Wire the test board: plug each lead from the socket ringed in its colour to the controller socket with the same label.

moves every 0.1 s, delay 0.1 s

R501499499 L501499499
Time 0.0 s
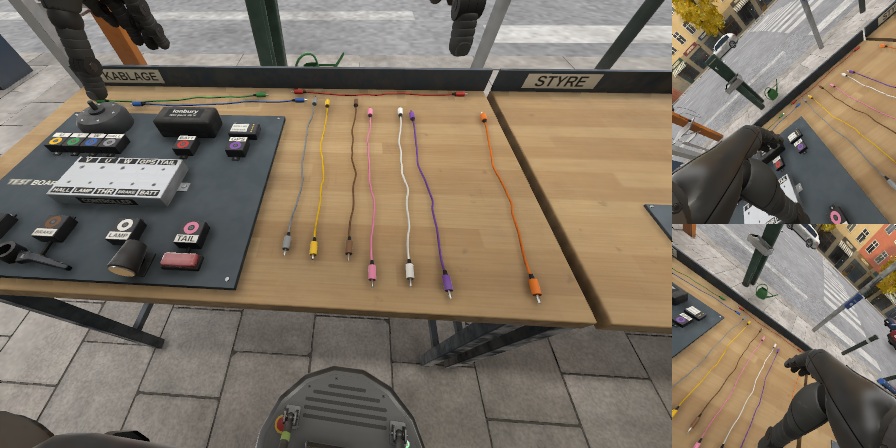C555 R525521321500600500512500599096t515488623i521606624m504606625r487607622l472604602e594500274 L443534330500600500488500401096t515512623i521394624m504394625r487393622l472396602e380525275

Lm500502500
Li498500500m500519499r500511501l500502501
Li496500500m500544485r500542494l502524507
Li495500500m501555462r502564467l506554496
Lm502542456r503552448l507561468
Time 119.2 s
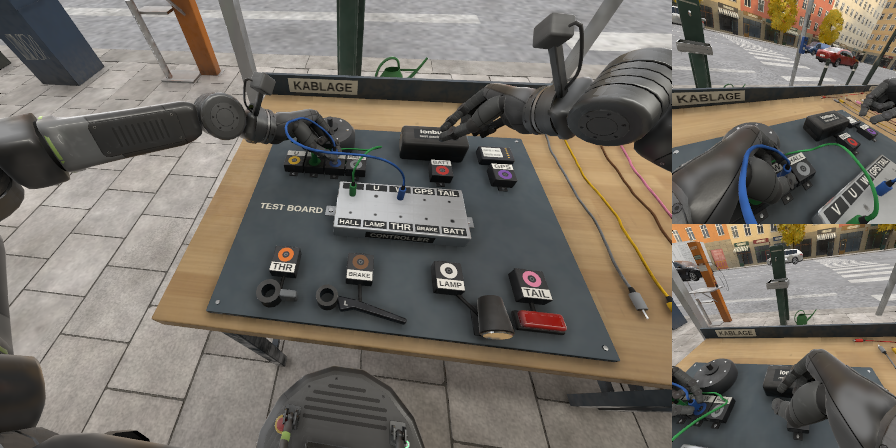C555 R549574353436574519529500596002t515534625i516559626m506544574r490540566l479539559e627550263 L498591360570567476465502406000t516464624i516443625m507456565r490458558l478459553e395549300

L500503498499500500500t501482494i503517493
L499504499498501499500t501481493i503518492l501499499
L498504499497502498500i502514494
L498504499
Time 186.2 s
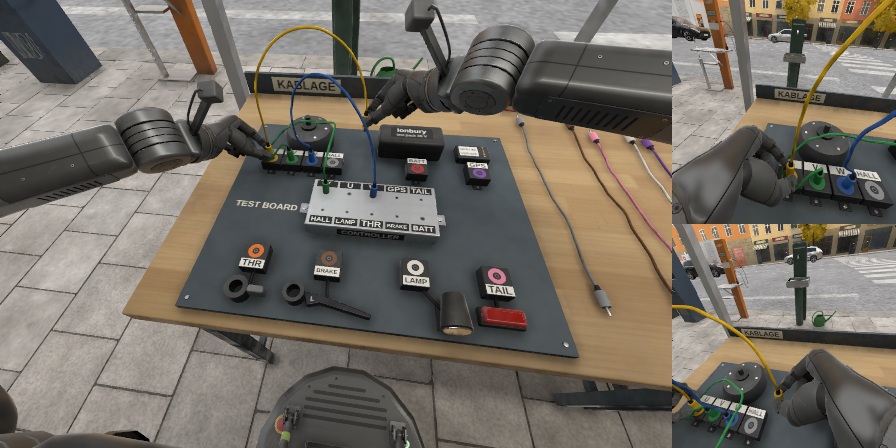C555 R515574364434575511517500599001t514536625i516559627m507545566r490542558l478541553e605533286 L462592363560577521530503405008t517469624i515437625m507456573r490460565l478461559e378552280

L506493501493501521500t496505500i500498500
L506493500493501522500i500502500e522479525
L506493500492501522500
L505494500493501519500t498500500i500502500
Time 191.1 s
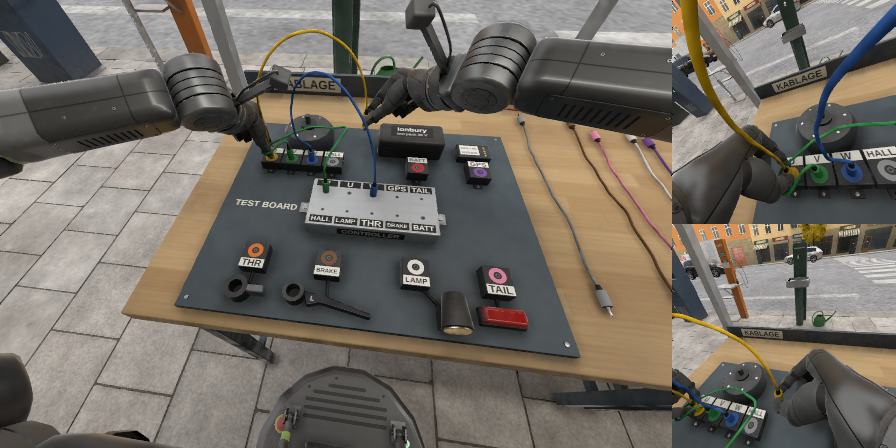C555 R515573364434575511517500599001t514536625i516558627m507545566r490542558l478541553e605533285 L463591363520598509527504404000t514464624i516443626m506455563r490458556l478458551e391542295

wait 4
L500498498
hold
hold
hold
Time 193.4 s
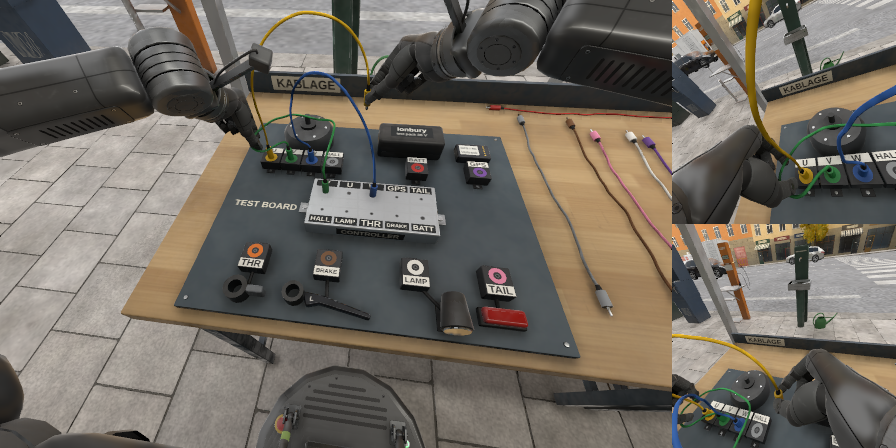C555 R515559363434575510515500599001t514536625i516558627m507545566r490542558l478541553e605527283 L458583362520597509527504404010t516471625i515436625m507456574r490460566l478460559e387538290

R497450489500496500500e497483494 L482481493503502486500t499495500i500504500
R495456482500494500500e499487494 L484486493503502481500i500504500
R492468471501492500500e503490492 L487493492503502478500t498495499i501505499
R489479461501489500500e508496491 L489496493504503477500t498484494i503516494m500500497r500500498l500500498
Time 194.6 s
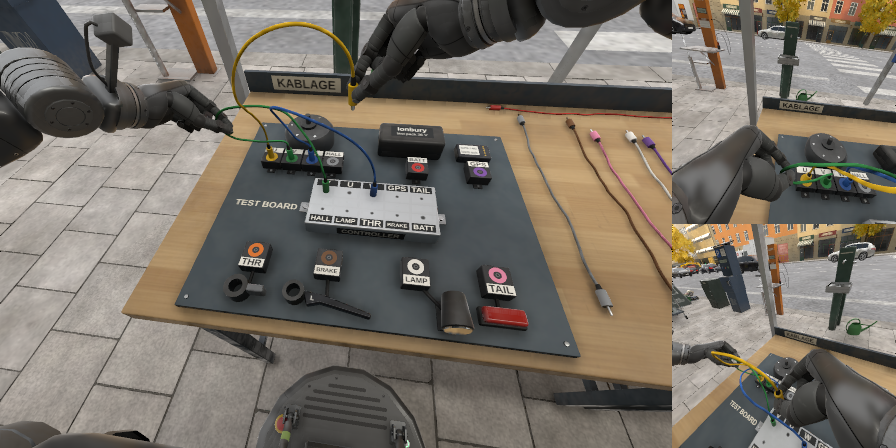C555 R507547335434575492486499599001t513536624i516558627m507545564r490542557l478541552e611524277 L449573357565574515523500403000t516463624i516444625m506457573r490460565l479461558e370547267

R501536499r500500501
R501538499 L501499499
R500537499 Lt499500500
R500537499t502507498i501490497m500500501l500500501 Lt499499500
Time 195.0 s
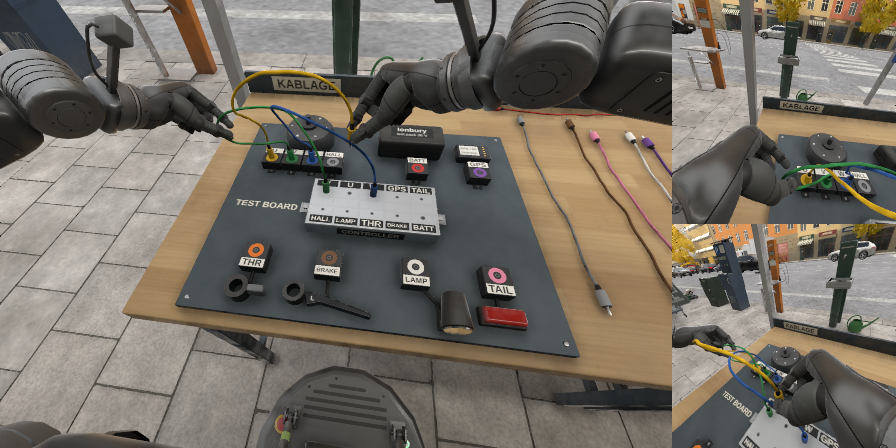C555 R507563335434575491486499599001t513535625i516558626m507544565r490542558l479541553e613530278 L449574357565574515523500403006t514470625i516441626m506457574r490460566l479461559e370547267

R501536498e501516504 Lt500498500
R501533499e500514504 Lt500497499
R501528499 Lt500497499
R501522499 Lt500497499
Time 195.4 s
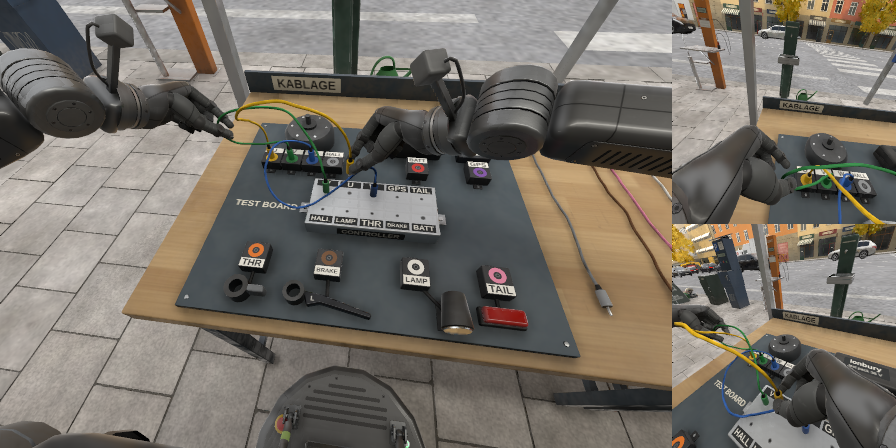C555 R507578335434575491486499599001t514535625i516557626m507544566r490542558l478541553e613536280 L449574357565574515523500403005t514469625i516441626m506457574r490460566l479461559e371547267

R501512499
R501504499 Lt500498500
hold
hold
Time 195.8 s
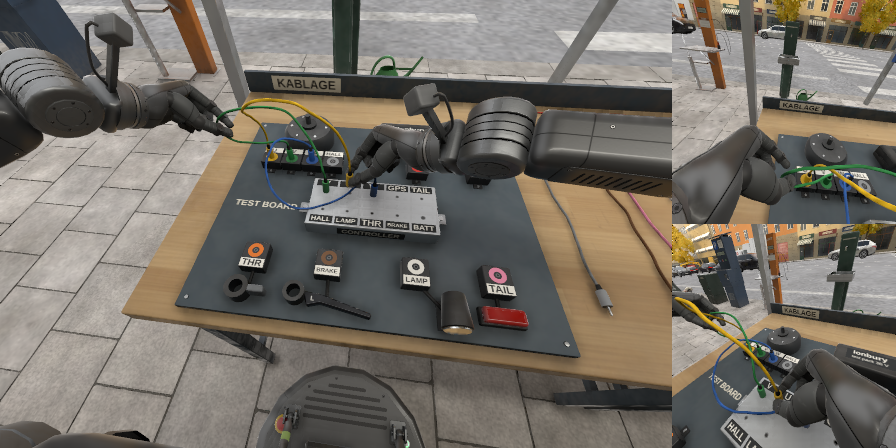C555 R507584335434575491486499599001t514534625i516557626m507544566r490542558l478541553e613540281 L449574357565574515523500403002t515466624i516441626m506457574r490460566l479461559e371547267

hold
hold
hold
R501502499
R502506499
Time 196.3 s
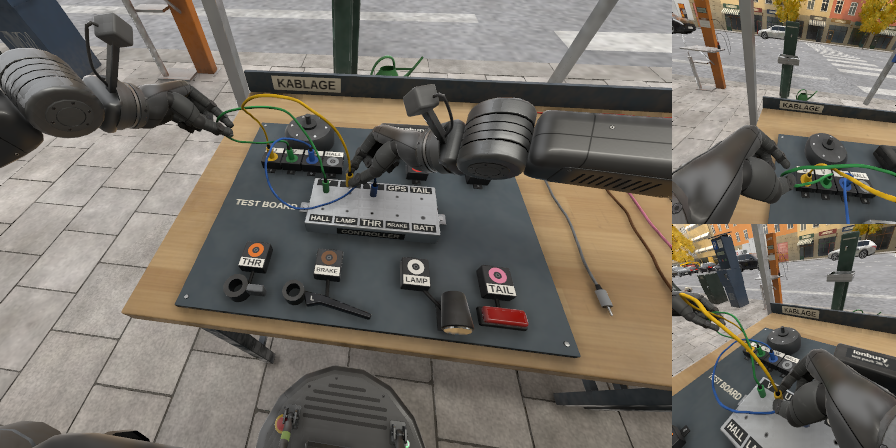C555 R507584335434575492486499599001t514534625i516557626m507544566r490542558l478541553e613540281 L449574357565574515523500403001t515465624i516441626m506457574r490460566l479461559e371547267

R502507499 Lt500501500
R502506499
R501506499
R501506499
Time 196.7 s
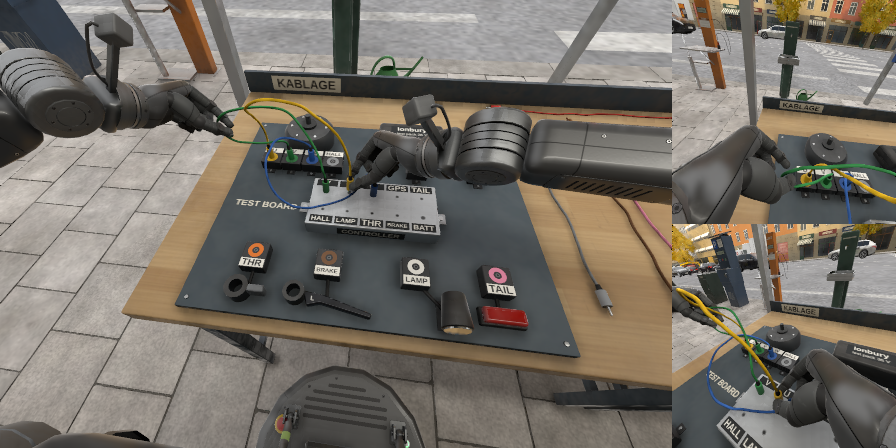C555 R507587335434575492486499599001t514534625i516557626m507544566r490542558l478541553e613542281 L449574357565574515523500403002t515466624i516441626m506457574r490460566l479461559e371547267

R500504499
Rt501509498i502490497m500500499
Rt501511497i502488496r500500499l500500499
R501501499t501512497i502487496m500501498r500501498
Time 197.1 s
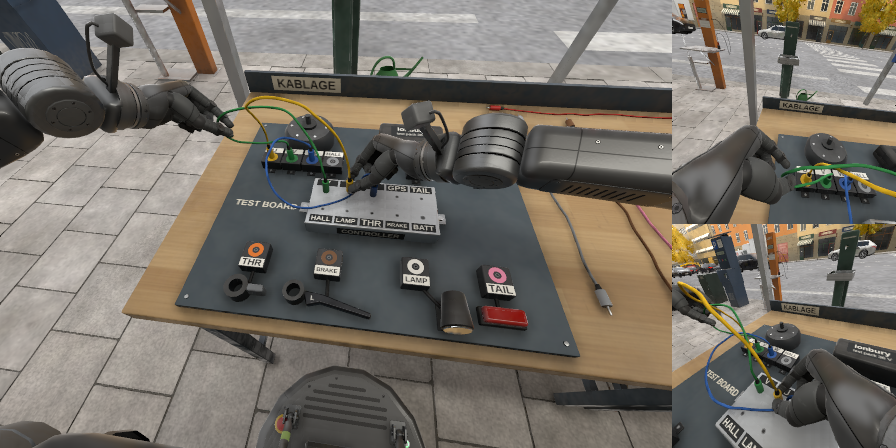C555 R507588336434575492486499599001t515534625i516557626m507544566r490542558l478541553e613543281 L449574357565574515523500403002t515466624i516441626m506457574r490460566l479461559e370547267

Rt501513496i502486495m500501498l500501498
R501501499500499500500t501519493i503480492
R501503500499499501500t502522492i504477491
R502504500498499501500t502522492m500500499
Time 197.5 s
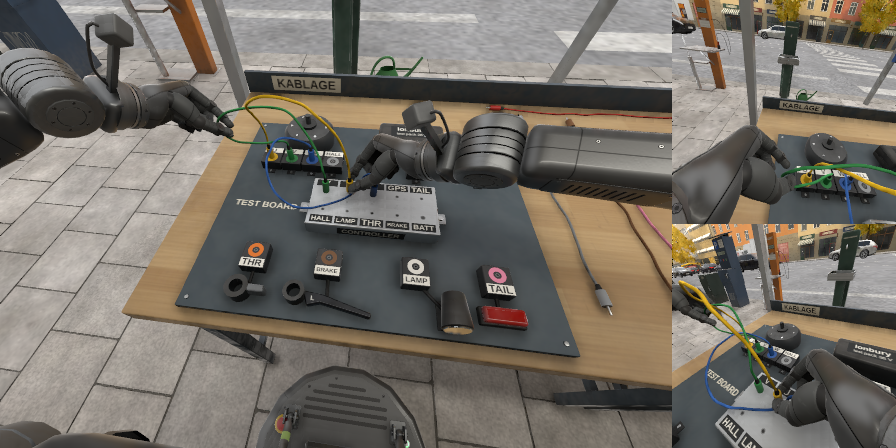C555 R507588336434575491486499599001t515535625i516556626m507545564r490543557l478542551e613543281 L449574357565574515523500403002t515466624i516441626m506457574r490460566l479461559e371547267

R502505499
R502506498t502523492i504477490r499500499
R501507498 Lt499499500
R501507498
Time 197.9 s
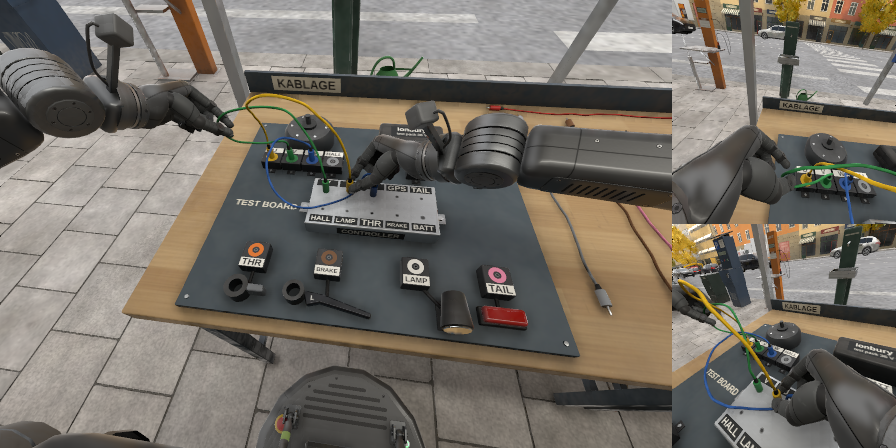C555 R508589336433574490485500599000t516535625i516556626m507545563r490543556l478542551e614544281 L449574357565574515523500403002t515466624i516441626m506457574r490460566l479461559e371547267

hold
hold
hold
Rt500521492i504480491r500500501
Rt499511496i502490496m500499504r501498503l500500502
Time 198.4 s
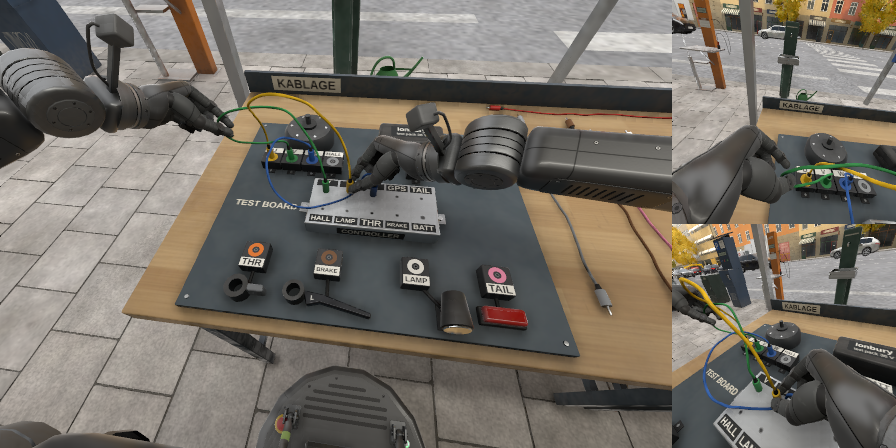C555 R508589336433573490485500599000t517535625i516556626m507545563r489543556l478542551e614544281 L449574357565574515523500403001t515465624i516441626m506457574r490460566l479461559e371547267

Rt498500499i500503499m500497506r500499505l501497505 Lt500500499
Rt497496499i499507499m499499506r500499505l501498504
Rt497495499i499507499r500499504l501498506
Rt498495500i499506500m500500502r500500502 Lt500501500
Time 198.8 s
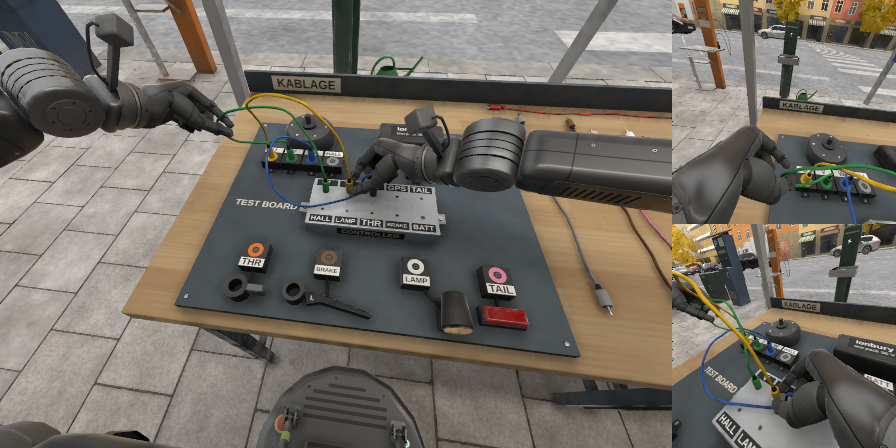C555 R508591336433574489485501599003t516533624i516560625m506543569r490541561l479540556e614544281 L449574357565574515523500403001t515465624i516441626m506457574r490460566l479461559e371547267

Rt499496500i500502500m500500502r500500502
Rm500500502r500500502
R500497499501500495500t499496500i500501500m500500502r500500502l500500501
R498495499503500486500m500500502r500500502e486478509 Lt499500501
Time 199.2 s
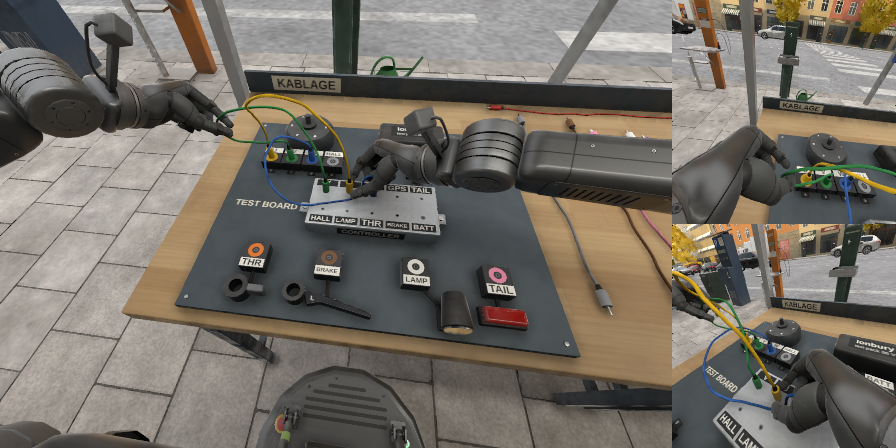C555 R508591335434574489485501599009t515530624i516563625m506543572r490541564l479539559e614545281 L449573357565574515523500403002t515466624i516441626m506457574r490460566l479461559e370547267

R496492498504500479500t499497501m500500502
R494492498504500476500t500498501r500499501
R495493498503500476500
R495493498504500476500t501502500
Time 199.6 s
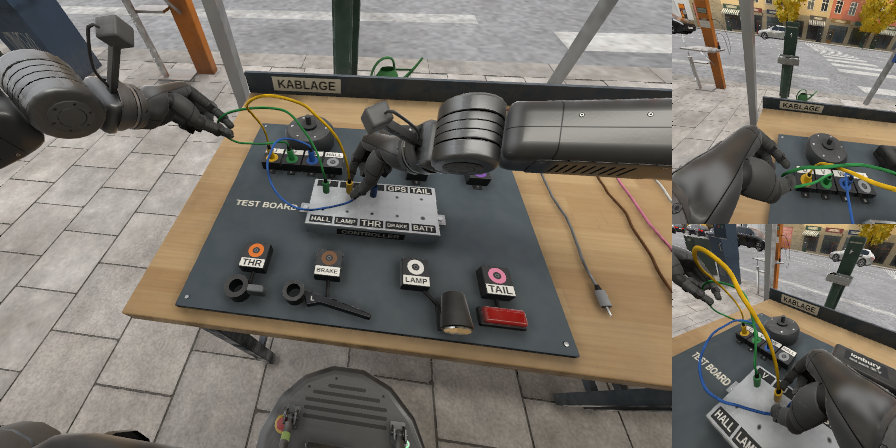C555 R507589335458590494485500599013t514526625i515565625m506543574r490540566l478539560e606534285 L449574357565574515523500403002t515466625i516441626m506457574r490460566l479461559e371547267

R497494498503500482500
R499496498502500491500
R501498499
Rt500501500
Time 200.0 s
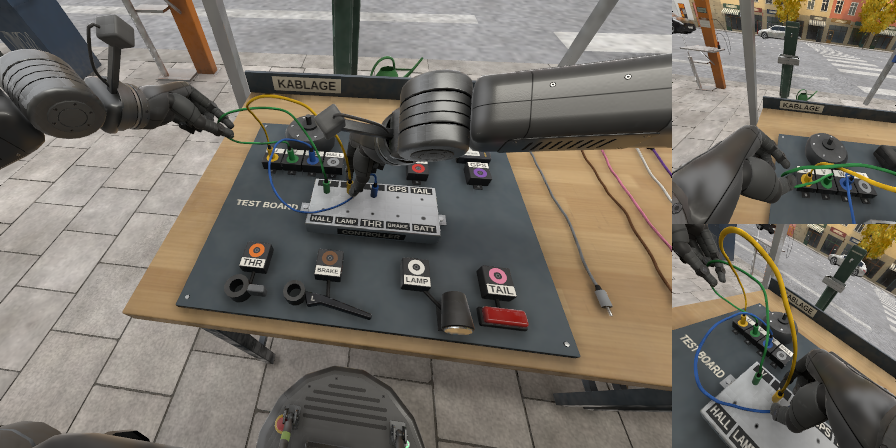C555 R507588335478597497485500599011t515528625i515565625m506543574r490540566l478539560e596525289 L449574357565574515523500403002t515466625i516441626m506457574r490460566l479461559e371547267

R500499499500500500500 Lt500500499
Re497496500
hold
hold
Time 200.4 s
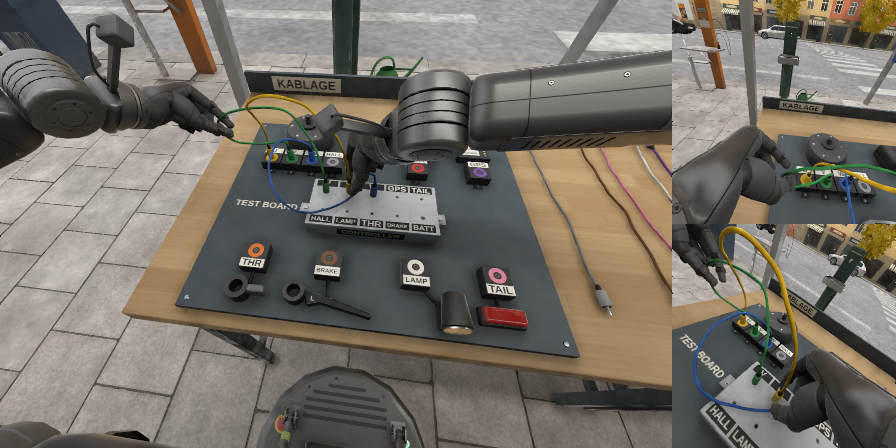C555 R506588335478597497485500599010t515529625i515565625m506543574r490540566l478539560e596525289 L449574357565574515523500403002t515466624i516441626m506457574r490460566l479461559e371547267

hold
Lt499499500
hold
R501500499
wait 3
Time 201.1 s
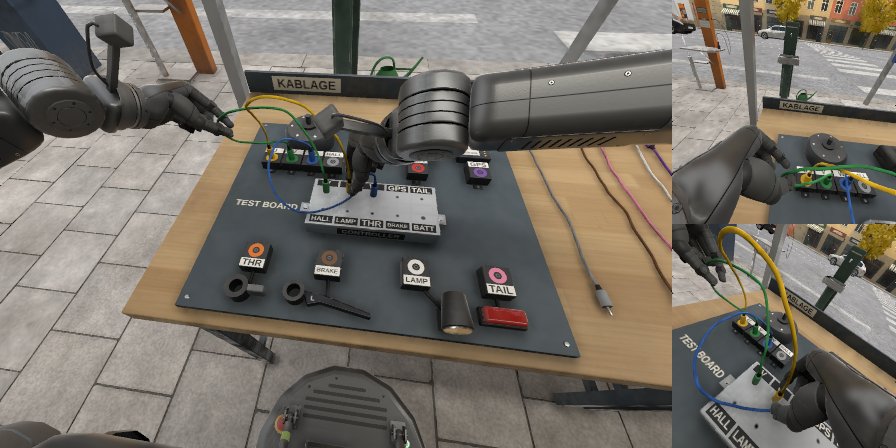C555 R506588335478597497485500599010t515529625i515565625m506543574r490540566l478539560e595524289 L449574357565574515523500403001t515465624i516441626m506457574r490460566l479461559e371547267

hold
R500498499t500503500i500498500
Rt500505500i500496500 Lt500500501
Rt500506500
Rt499505500i500496500
Rt499505500i500496501
Rt500500499i501496500
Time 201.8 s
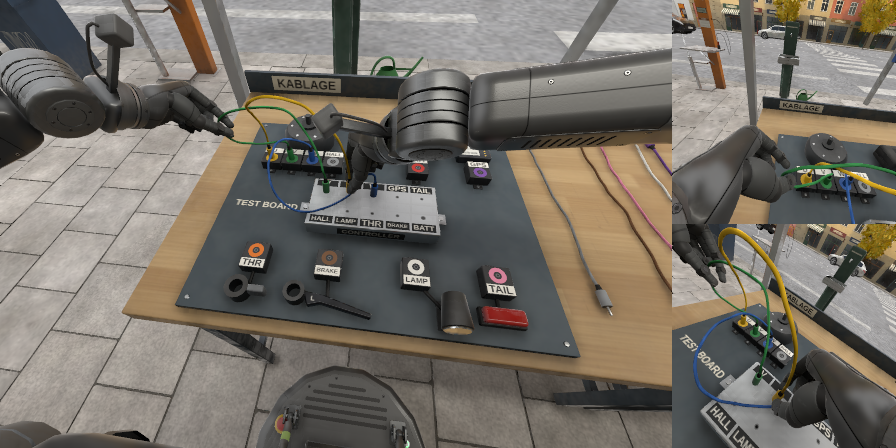C555 R506588335478597497485500599003t515534625i516561625m506543574r490540566l478539560e595524289 L449574357565574515523500403002t515466625i516441626m506457574r490460566l479461559e371547267

R501500499499500501500t501508498i501493498
R502501500499500502500t502524491i504478491m500500498r500501498l501501498
R502501499499500502500t504537483i506467482m500500497r500500497l501500497 Lt500501499
R502502499t505540479i508464479m500500497l501500497
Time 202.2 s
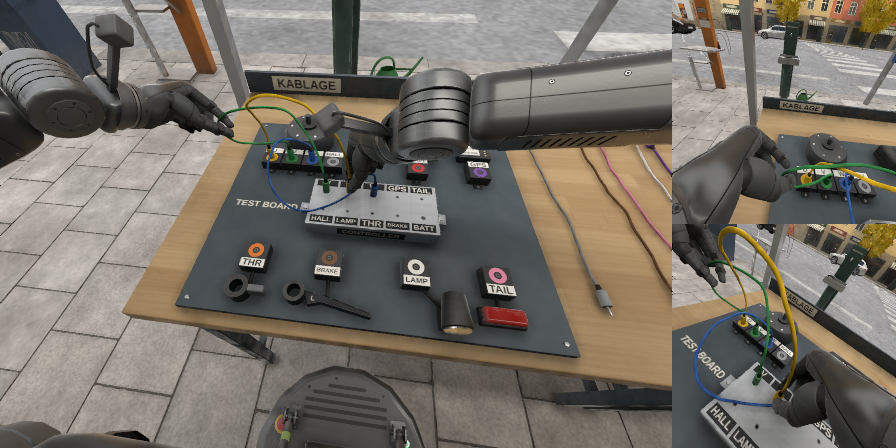C555 R506588335477597496485500599000t515536624i516558625m506543574r490540566l479539559e596525289 L449574357565574515523500403002t515465625i516441626m506457574r490460566l479461559e371547267

R502504498499500501500m500500497r500500497l501500497
R502506498m500500497r500500497
R502509498m500500497l500500498
R502512498m500500497r500500497l500500498 Lt500499500
